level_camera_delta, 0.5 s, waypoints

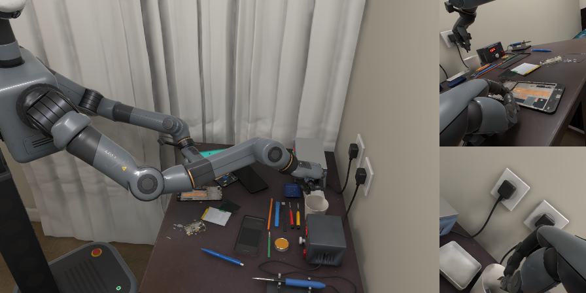R 283 757 868, 25 97 2, 97 -25 6, 0, tips 18 33 124, 23 44 117, 6 44 75, -13 41 67. L -102 888 1054, -4 92 -40, -77 22 60, 0, tips 36 -78 95, 29 -110 121, 6 -40 65, -13 -37 59. Camera 1620, 0 57 82, 100 0 0

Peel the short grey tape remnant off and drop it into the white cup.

R523543495500500498501t501502499i500499499m500500500r500500500 L497511502503500504500t500500500i501515505r500500500
